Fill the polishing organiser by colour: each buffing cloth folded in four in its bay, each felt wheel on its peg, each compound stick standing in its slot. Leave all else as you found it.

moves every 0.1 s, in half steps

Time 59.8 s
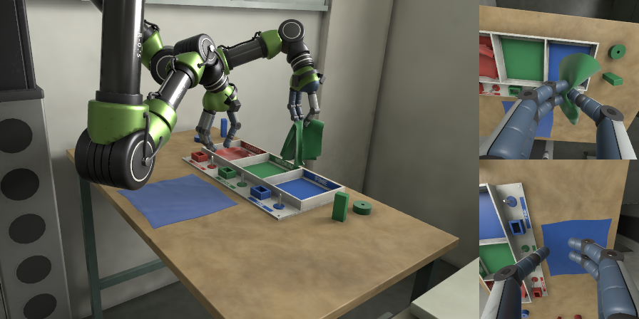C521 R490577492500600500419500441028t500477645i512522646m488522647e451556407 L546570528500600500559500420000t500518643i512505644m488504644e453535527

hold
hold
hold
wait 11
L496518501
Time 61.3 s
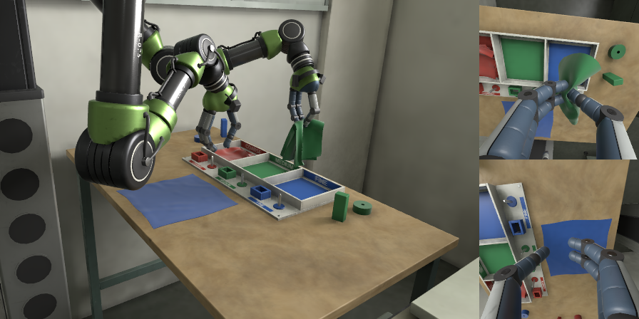C521 R490577492500600500419500441028t500477645i512522646m488522647e451556407 L547570528500600500559500420000t500518643i512505644m488504644e454535527

L493540506
L492564508
L490574511
L485576516
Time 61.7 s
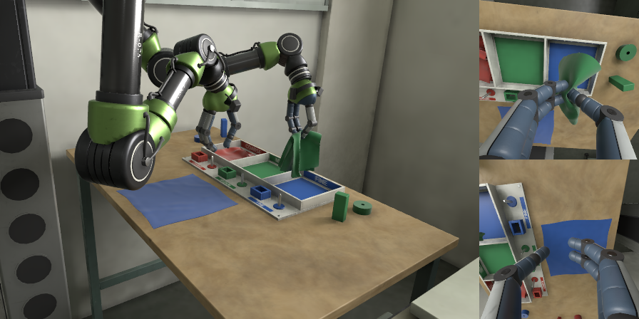C521 R490577492500600500419500441028t500477645i512522646m488522647e451556407 L546581530499600500559500420000t500518643i512505644m488504644e452537527

L479570523
L469552536500498498500
L462536546
L457526553
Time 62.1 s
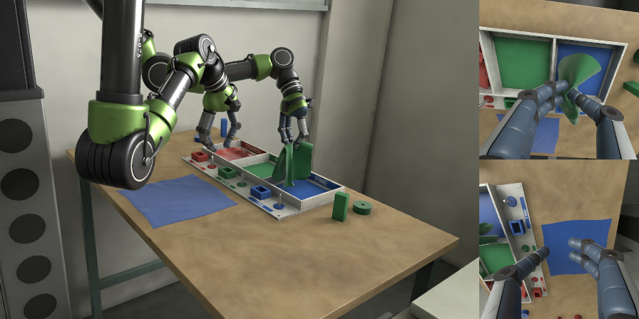C521 R490577492500600500419500441028t500477645i512522646m488522647e451556407 L541590536500600500560500420000t500518643i512505644m488504644e447540529

L456524556500500500500
L456526556
L457530553
L460536550
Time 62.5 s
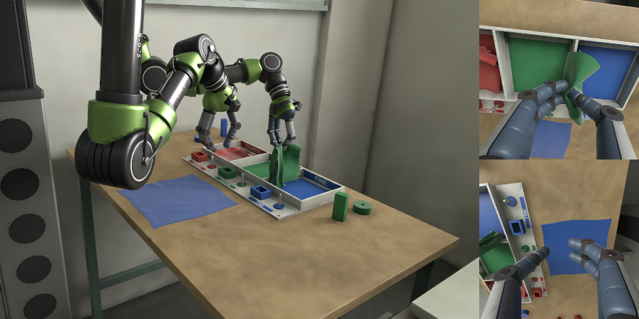C521 R490577492500600500419500441028t500477645i512522646m488522647e451556407 L534595545500600500560500420000t500518643i512505644m488504644e442543532

L462542548
L463546544
L465548543
L466552541
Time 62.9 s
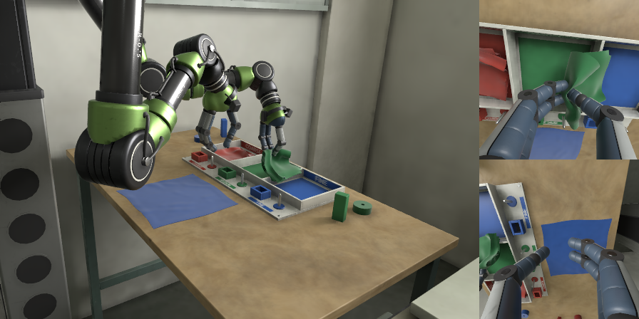C521 R490577492500600500419500441028t500477645i512522646m488522647e451556407 L528603553500600500560500420000t500518643i512505644m488504644e438545534

L466552541
L468550538
L469546536
L472540531
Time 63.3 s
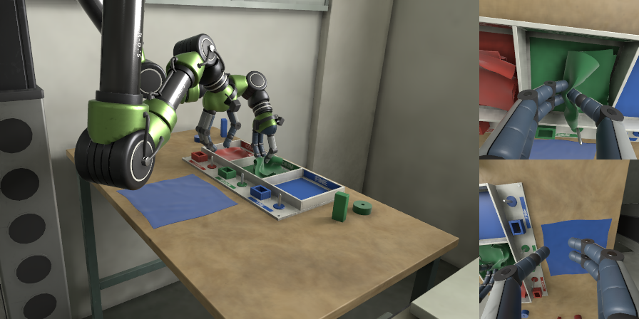C521 R490577492500600500419500441028t500477645i512522646m488522647e451556407 L523612560500600500560500420000t500518643i512505644m488504644e435546537

L477532526
L485518516
L492508508
hold
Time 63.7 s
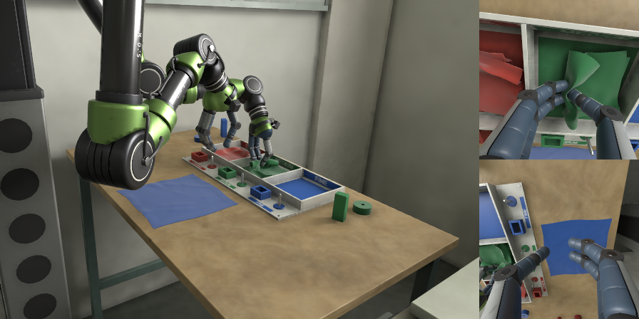C521 R490577492500600500419500441028t500477645i512522646m488522647e451556407 L521615563500600500560500420000t500518643i512505644m488504644e434546538

hold
hold
R486518495t500492500i500508500m500508500 L500494498t500482492i500511493m500511492
R473540490500502500500 L500490498t500494498i500493500m500494499
R452572480499504502500 L500478498t500508502i500477502m500477502
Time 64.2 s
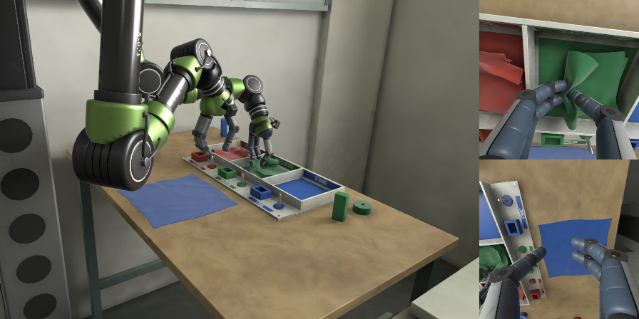C521 R489580492500600500419500441038t500472646i512527647m488527647e451556405 L521615563500600500560500420000t500517643i512503644m488503644e434546538

R441590475499504502500m500503500 L499464496t500514503i500473502m500473502
R441588477499504502500 L503430493502502500500t500516503i500475502m500475502
R452572480 L507402488503506497500t500509501i500481501m500481501
R471544488 L512404489517526484500m500490500
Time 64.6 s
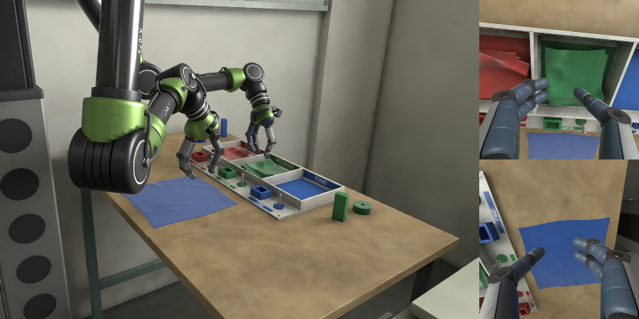C521 R479595488498600499418498443044t500469645i512530646m488530647e453553395 L522602562502600501558500419041t500531645i512473646m488473646e433547537

L515428492530546470500i500495500m500495500
L513464495545564463500i500498500
L513486495551572461500
L510500491555574462500
